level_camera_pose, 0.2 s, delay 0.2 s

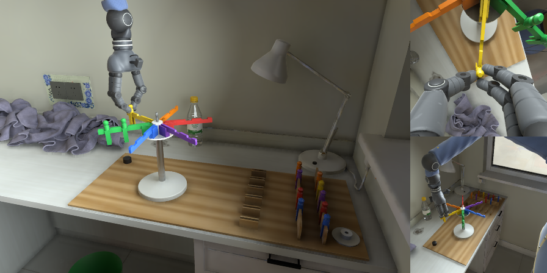R -254 298 916, 1 100 -8, -69 -5 -72, 1, tips 0 -13 176, 15 15 178, -15 6 175. Base. Camera 558, -1 41 91, 100 1 0
R436575479501600492431495428001t500500500i500500500m500500500 B500500500

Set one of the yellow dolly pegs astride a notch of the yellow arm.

R436575479501600492431495428008t500496500i500504500m500504500
